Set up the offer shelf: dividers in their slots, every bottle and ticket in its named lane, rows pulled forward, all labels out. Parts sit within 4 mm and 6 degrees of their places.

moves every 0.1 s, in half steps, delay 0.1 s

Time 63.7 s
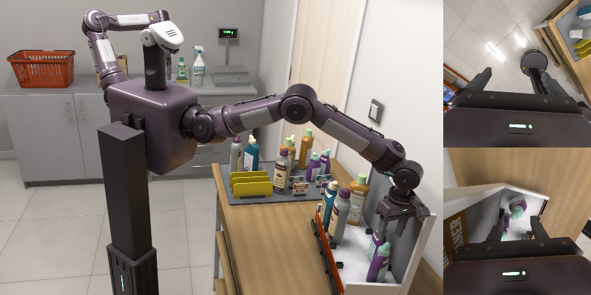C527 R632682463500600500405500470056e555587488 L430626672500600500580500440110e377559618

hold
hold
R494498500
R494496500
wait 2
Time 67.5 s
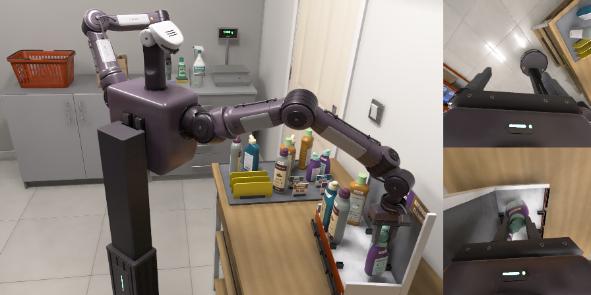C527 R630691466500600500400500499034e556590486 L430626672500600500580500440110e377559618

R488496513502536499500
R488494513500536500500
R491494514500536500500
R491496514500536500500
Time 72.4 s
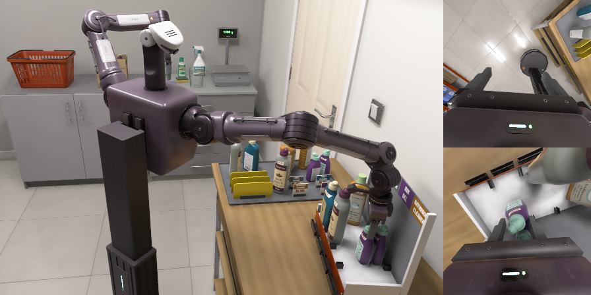C527 R630699488501600505528495596049e557604479 L430626672500600500580500440110e377559618

R493474499
R494460500
R494448500
R496442501499498498500e492466507
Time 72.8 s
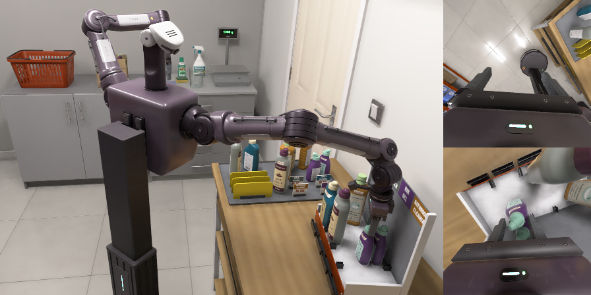C527 R630694488501600505528495596049e556602479 L430626672500600500580500440110e377559618

R498448505499494496500
R498458518496488495500
R500470532497478493500
R502478542496470491500
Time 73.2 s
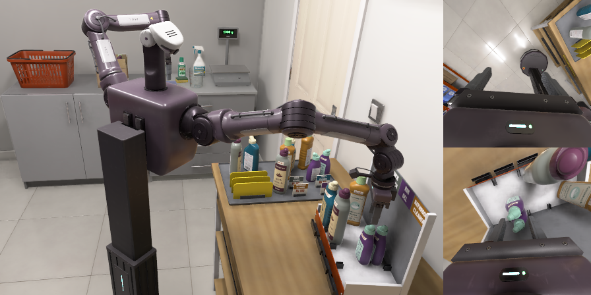C527 R631684490504600503523496597049e554595480 L430626672500600500580500440110e377559618

R503478551497466493500
R503476555498464494500
R503474555500462494500
R503474555500462494500
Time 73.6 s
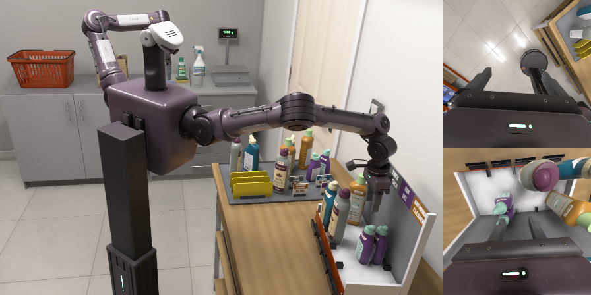C527 R632679500508600503498498600049e554590482 L430626672500600500580500440110e377559618

R503474555500462494500
R503476557501464493500
R503476557502464495500
R503476557500462496500
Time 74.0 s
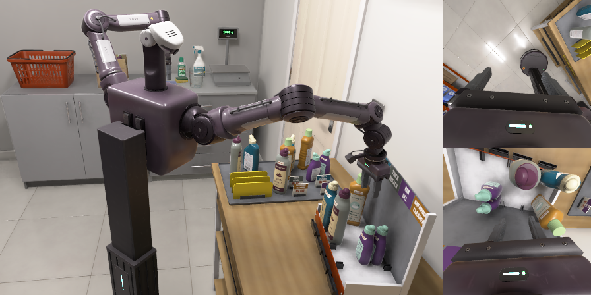C527 R633674513512599505470498595049e554586486 L430626672500600500580500440110e377559617

R504476559501462493500e503480533
R504478559502464495500
R504480559502464495500
R505484556502464495500
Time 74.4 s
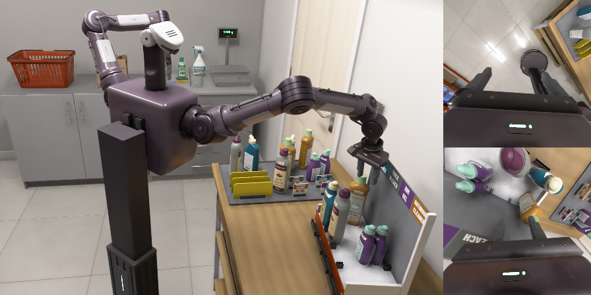C527 R635669526513599510444499583049e554582493 L430626672500600500580500440110e377559617

R504486552505468496500
R504490542503474497500
R502492527501482497500
R500494515501490497500
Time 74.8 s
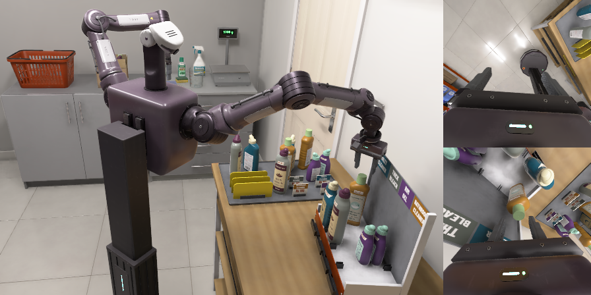C527 R637667538513598515425500567049e555581499 L430626672500600500580500440110e377559617

hold
hold
hold
hold
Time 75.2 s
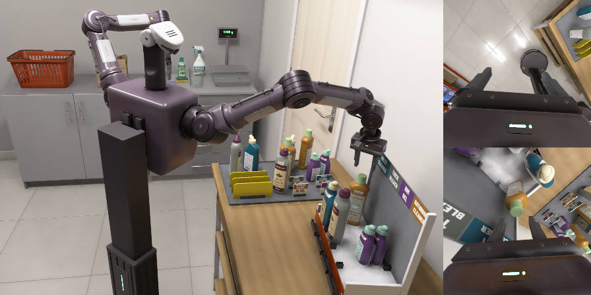C527 R637666540513598516422500563049e555581500 L430626672500600500580500440110e377559617

hold
R496506500
R495518498
R497534497
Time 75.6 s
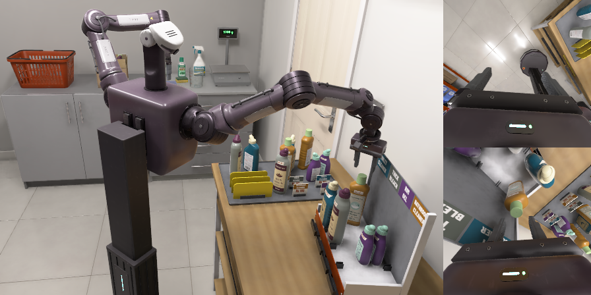C527 R637668540513598516422500563049e556581500 L430626672500600500580500440110e377559617

R497544497
R497546497
R497538499
R496528500
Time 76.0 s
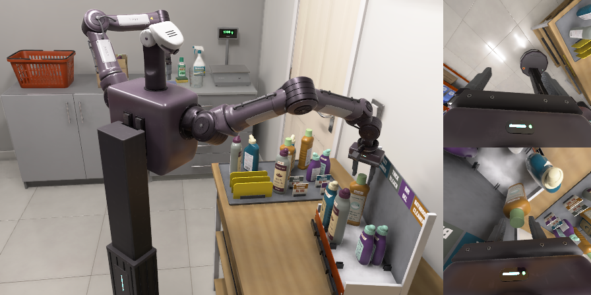C527 R637677539513598516423500563049e558585499 L430626672500600500580500440110e377559617

R496518500
R496508500
hold
R496498500
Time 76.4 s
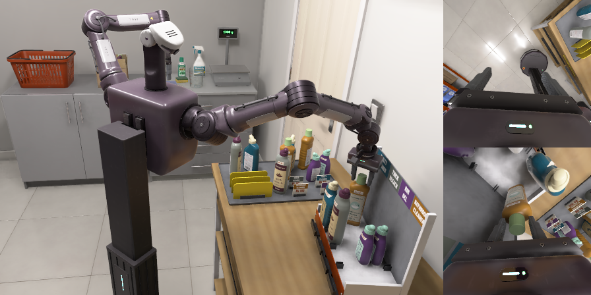C527 R637681539513598516423500563049e559588499 L430626672500600500580500440110e377559617

hold
R496496500500500500479
hold
hold
hold
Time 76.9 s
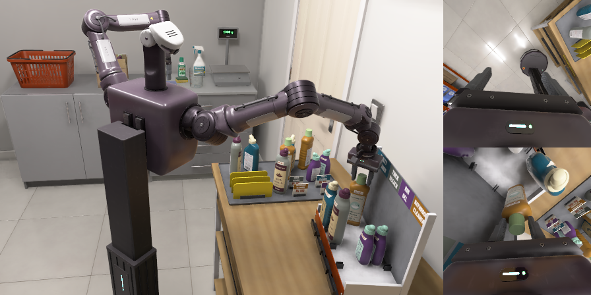C527 R637681539513598516423500563039e559588499 L430626672500600500580500440110e377559617

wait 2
R496496500500500500495
R496484500
R497468497500502500500
R495448487502506499500
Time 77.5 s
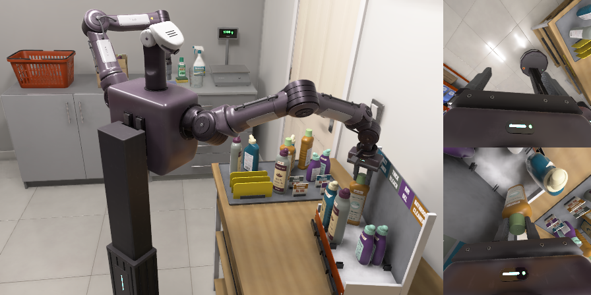C527 R637680539513598516423500563032e559587499 L430626672500600500580500440110e377559617

R491434471501510497500
R488422453499518498500
R487418436500526500500e473466481
R491416428500528500500
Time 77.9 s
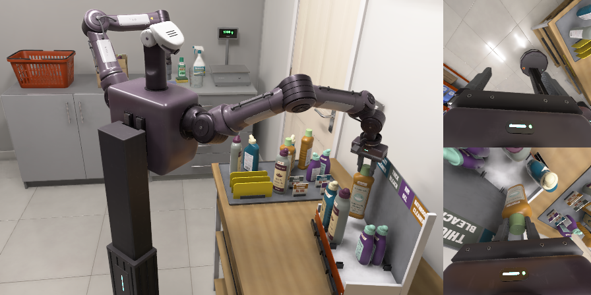C527 R636666532515598514430500571032e555582494 L430626672500600500580500440110e376559617

R492416426500530500500
R494416425500530500500
R495418422500530500500
R495422418499530498500
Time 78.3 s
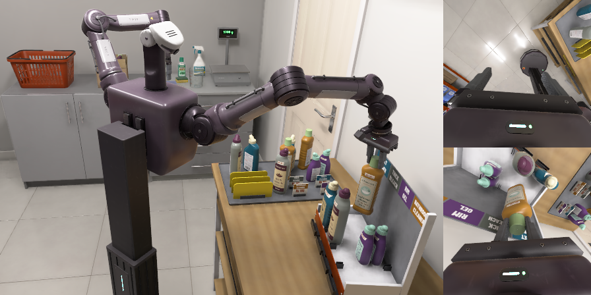C527 R635648515517598511448499585032e548575490 L430626672500600500580500440110e377559617

R493428412499530498500
R494444403499530498500
R495462396499530498500
R498482391499530498500
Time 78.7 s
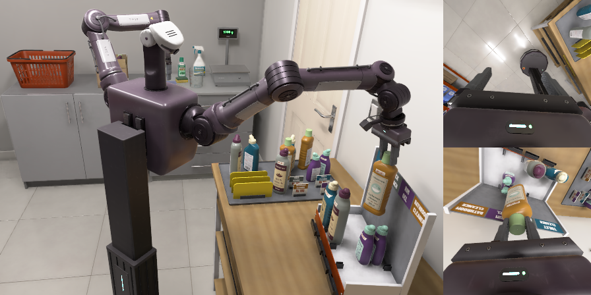C527 R635635495520598507469500595032e543572488 L429626672500600500580500440110e377559617

R499498390500532500500
R500514403500530500500
R497532422498528501500
R495556444497528499500e503528469
